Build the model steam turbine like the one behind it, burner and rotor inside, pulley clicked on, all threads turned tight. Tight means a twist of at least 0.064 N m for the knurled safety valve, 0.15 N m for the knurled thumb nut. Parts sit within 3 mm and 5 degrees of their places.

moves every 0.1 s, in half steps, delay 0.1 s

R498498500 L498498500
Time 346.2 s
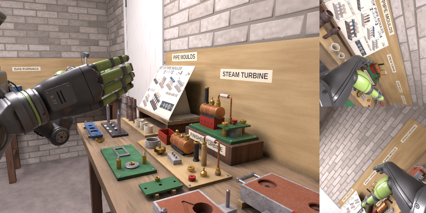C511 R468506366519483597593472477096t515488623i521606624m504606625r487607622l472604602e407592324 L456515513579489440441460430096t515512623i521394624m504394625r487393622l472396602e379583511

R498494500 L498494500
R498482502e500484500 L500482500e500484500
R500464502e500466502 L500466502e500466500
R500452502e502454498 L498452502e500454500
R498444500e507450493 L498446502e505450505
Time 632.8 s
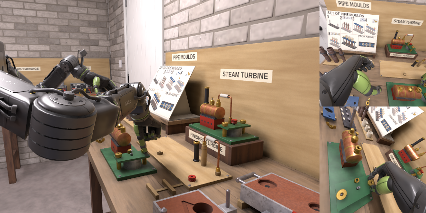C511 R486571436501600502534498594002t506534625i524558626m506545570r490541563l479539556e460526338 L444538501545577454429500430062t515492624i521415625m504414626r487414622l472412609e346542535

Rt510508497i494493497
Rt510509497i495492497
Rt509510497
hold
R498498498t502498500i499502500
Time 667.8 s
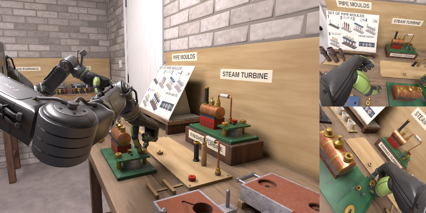C511 R485572437500600501568499573004t514532624i519558625m506544570r490541563l479540557e460530342 L444538501545577454429499430062t515492624i521415625m504414626r487414622l472412609e346542535

Rt499502499i499498499
Rt498495500i498505500
R505498491t498493500i498507500
hold
Ri500503500
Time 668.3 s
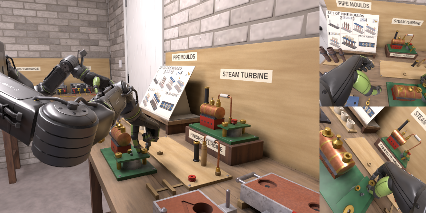C511 R486572437501600501568499573010t517529624i515563625m506544570r490541563l479540557e460530341 L444538501545577454429500430062t515492624i521415625m504414626r487414622l472412609e346542535

Rt499499500
Ri501501500
Ri499500500
Ri500501500m500499503r500500502l500500501
Rt499501501m500499504l500499502
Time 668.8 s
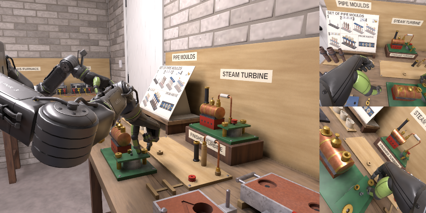C511 R486572436501600501568499573014t516526624i515566625m506544570r490541563l479540557e460530341 L444538501545577454429500430062t515492624i521415625m504414626r487414622l472412609e346542535

Ri500498500r500500503l500499503
Rt500504500i500495500
Rt500505500l500500501
Rt500505500i500495500
Rt500504500i500499500
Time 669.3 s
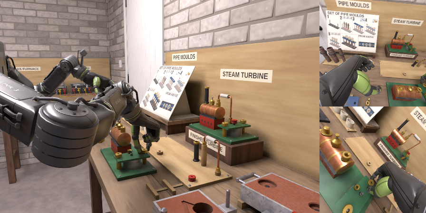C511 R486572436501600501568499573008t515530625i515563626m506543574r490541566l479539560e460530341 L444538501545577454429500430062t515492624i521415625m504414626r487414622l472412609e346542535

Rt501515495i502484494m500500499r500500499l500500499
Rt505537482i508463480m500500497r500500497l501501498
Rt509552464i513450461l501500497
Rt509553461i513449458m500500497r500500497l501501497
Rt509553460i513448457m500500497r500500497
Rt509551462i514447458m500500497r500500497l500500498
R502494502m500500497r500500497l500500498
